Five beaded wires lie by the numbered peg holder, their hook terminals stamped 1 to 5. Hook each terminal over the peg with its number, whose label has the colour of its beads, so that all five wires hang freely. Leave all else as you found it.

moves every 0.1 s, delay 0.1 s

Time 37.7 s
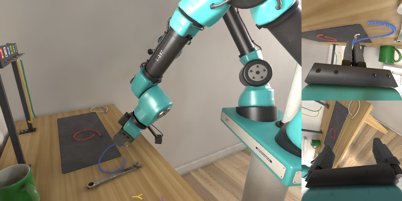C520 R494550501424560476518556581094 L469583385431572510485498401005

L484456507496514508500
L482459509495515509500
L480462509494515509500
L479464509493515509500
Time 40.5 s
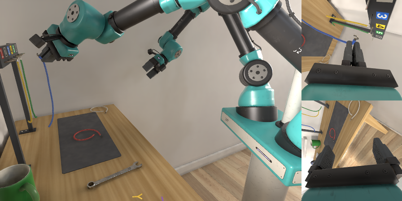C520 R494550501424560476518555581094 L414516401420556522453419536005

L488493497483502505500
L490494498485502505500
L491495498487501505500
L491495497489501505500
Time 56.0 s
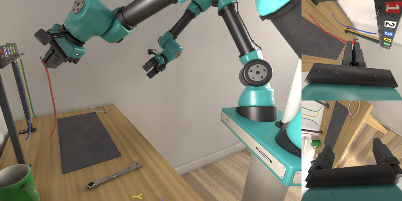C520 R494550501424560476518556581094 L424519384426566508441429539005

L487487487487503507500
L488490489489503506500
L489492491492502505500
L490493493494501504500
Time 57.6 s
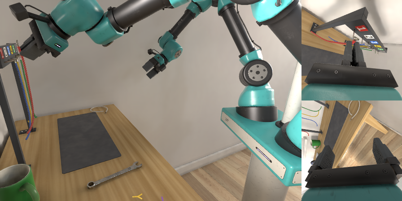C520 R494550501424560476518556581094 L415511376418557497452434558005

hold
hold
hold
hold
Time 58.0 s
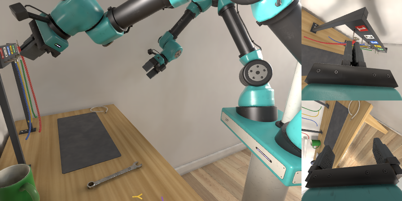C520 R494550501424560476518556581094 L415511376418557497452434558005

hold
hold
hold
L497503503
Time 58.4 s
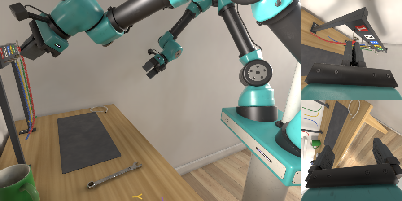C520 R494550501424560476518556581094 L415511376418557497452434558005

L494506507
L491510511
L488512512
L486514511
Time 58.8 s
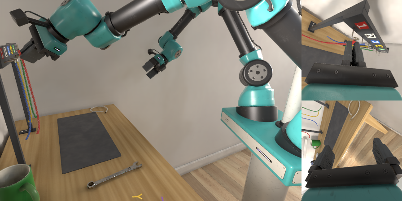C520 R495550501424560476518555581094 L412514380418557497452434558005

L484514509
L484511504
L485508500
L489504497
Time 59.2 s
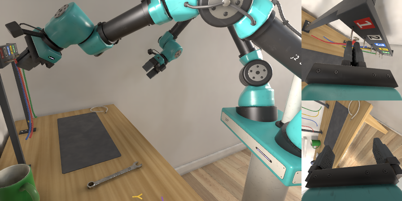C520 R495550501424560476518555581094 L405520383418557497452434558005

L493503497
L497504498
L499507499
L500507500
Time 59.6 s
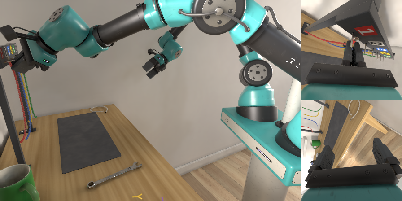C520 R495550501424560476518555581094 L403522382418557497452434558005

L500507500
L500504501
L499502502
hold
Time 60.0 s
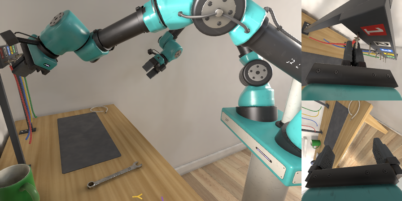C520 R495550501424560476518556581094 L403524382418557497452434558005

hold
hold
hold
hold
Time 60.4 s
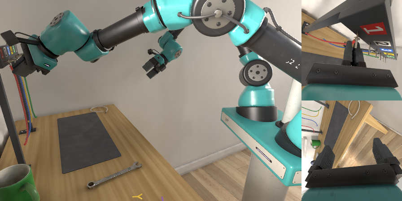C520 R495550501424560476518556581094 L402524382418557497452434558005

hold
hold
hold
hold
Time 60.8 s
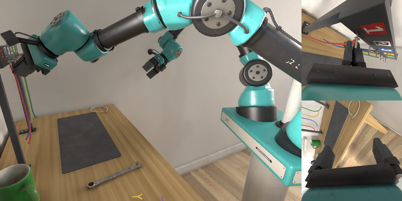C520 R495550501424560476518556581094 L402524382418557497452434558005

hold
hold
hold
hold
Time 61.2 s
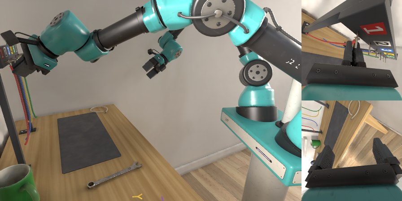C520 R495550501424560476518556581094 L402524382418557497452434558005

hold
hold
hold
L500500500500500500518
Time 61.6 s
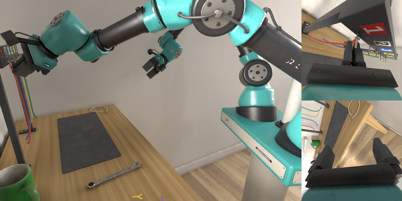C520 R495550501424560476518556581094 L402524382418557497452434558005

hold
hold
hold
L501501499
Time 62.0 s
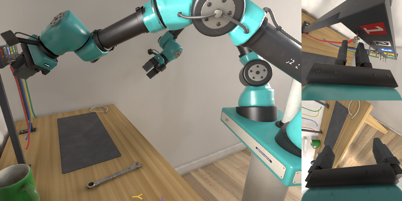C520 R495550501424560476518556581094 L402524382418557497452434558023

hold
L503501500
L506501501
L511502504501500499500
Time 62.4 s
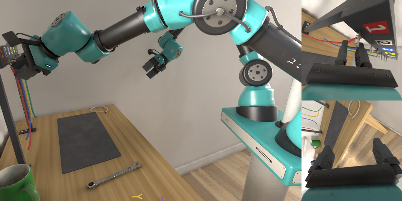C520 R495550501424560476518556581094 L404524382418557497452434558023

L519504512502501496500
L526506520505501494494
L529510527509499492500
L528514531512497490500
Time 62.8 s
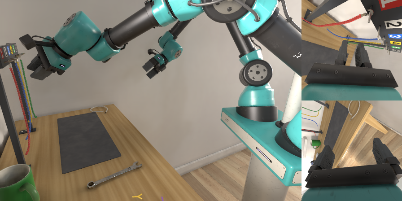C520 R494550501424560476518556581094 L413527388421562501448434555018

L526517535513495489500
L524519535514495488500
L523522538514495488500
L522523540513495488500
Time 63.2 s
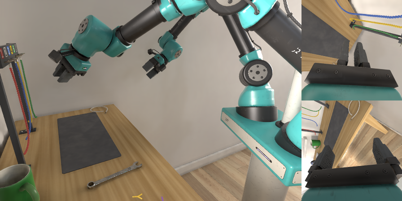C520 R494550501424560476518555581094 L424535404432573510434434537017

L521525542512495488500
L519526542512494488500
L518527543512494488500
L517528544513494488500
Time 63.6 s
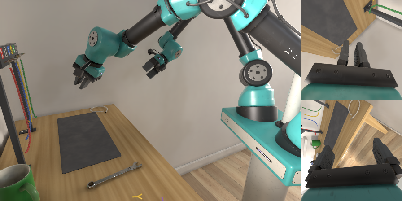C520 R495550501424560476518555581094 L433546423445581520421442518017

L516529544513494488500
L514529543512494488500
L512527541512494489500
L511527539512493489500
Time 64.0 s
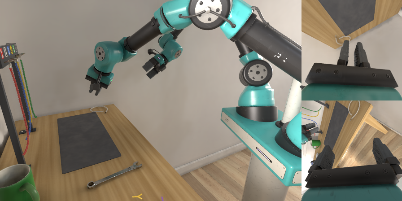C520 R494550501424560476518555581094 L439559442457585531411455500017

L510527538513493489500
L508525535513493489500
L506524532512493489500
L505523530513493490500
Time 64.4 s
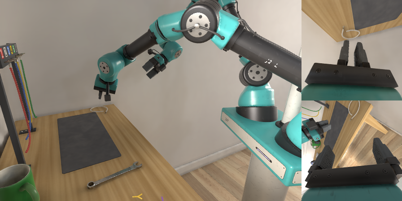C520 R495550501424560476518555581094 L443570458468584544405472483017

L504522527513492490500
L502519524513492490500
L500516519511493491500
L500514515509495493500
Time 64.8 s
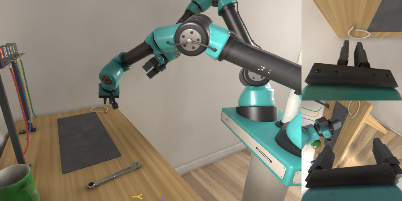C520 R495550501424560476518555581094 L444579470474579556406492468017

L499511511506497496500
L498508507504498498500
L499505504
L500501501
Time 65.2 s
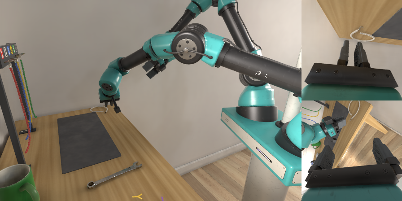C520 R495550501424560476518555581094 L444584474476575561407500463017

hold
hold
hold
hold
L497503507500499500500
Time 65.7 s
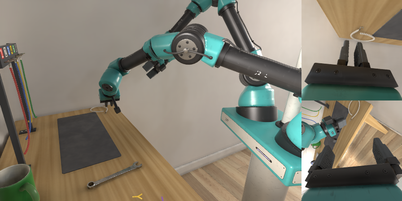C520 R495550501424560476518556581094 L444584475476575561407500464017

L493506515500498500500
L492510520500497500500
L490511521500496500500
L490514522500495500500
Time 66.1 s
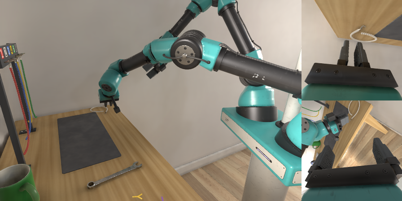C520 R495550501424560476518555581094 L442586480474575561408500461017

L491514520500495500500
L493514515500496500500
L495514509
L498511505500499501500
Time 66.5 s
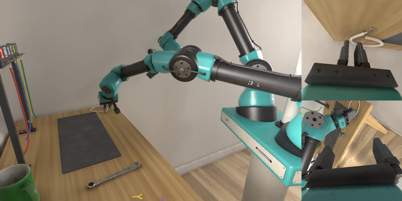C520 R495550501424560476518555581094 L438592488471576559411501455017

L499507502
L500503500
L500503500
hold
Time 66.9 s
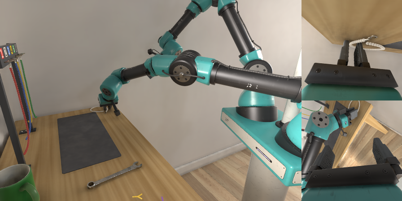C520 R495550501424560476518556581094 L437595490470575558411500454016

hold
L500502500
L500501499500500500484
hold
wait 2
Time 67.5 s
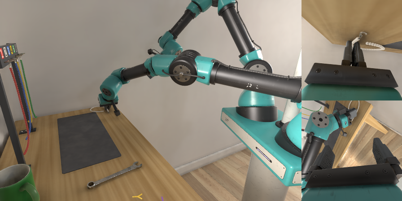C520 R495550501424560476518556581094 L437595489470575558411500454005

hold
hold
L500493499
L500483498499501501500
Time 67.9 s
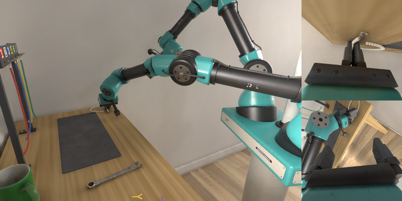C520 R494550501424560476518556581094 L437595489470575558411500454005

L499469494497503505500
L498462488494505507500
L497459483491507509500
L497463480489508511500
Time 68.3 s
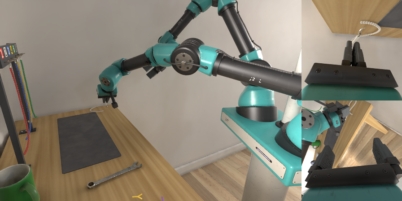C520 R494550501424560476518556581094 L437581485467577555409490460005

L496466476488508511500
L495467473488508511500
L494467469487508511500
L494468466487508511500
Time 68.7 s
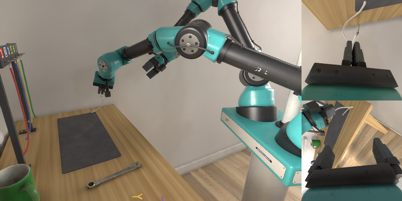C520 R495550501424560476518556581094 L435565474460579546409468475005

L494469464487508510500
L493468460487508511500
L492470458487507511500
L491470456486507510500
